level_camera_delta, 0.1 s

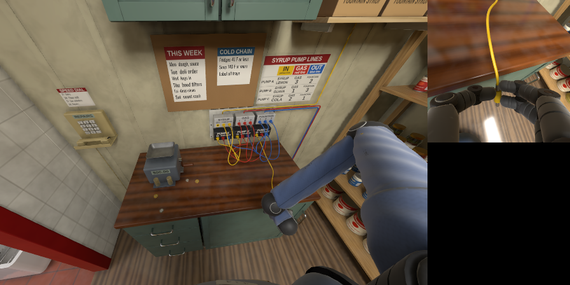R 361 839 365, 26 79 55, 95 -13 -27, 5, tips 0 -16 158, 15 9 160, -15 14 160. Base. Camera 1725, 0 65 76, 100 0 0

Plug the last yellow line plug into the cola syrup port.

R502470515498510500495t500518488i500484491m500484491 B500500499
